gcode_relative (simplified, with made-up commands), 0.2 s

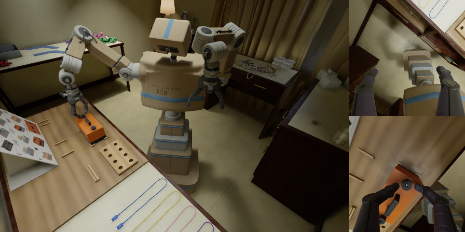R 277 -505 926, -1 0 -100, -99 17 1, 32, tips 0 -25 146, 0 24 146. L 371 173 1113, 0 0 -100, 0 -100 0, 126, tips 0 75 146, 0 -74 147. Base. Camera 995 81 1556, -77 -6 -64, -9 100 2

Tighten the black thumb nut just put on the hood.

T1 G91 G1 X-0.1 Y-0.3 Z-0.2 A0.1 B0.1 C25.3 S32.5
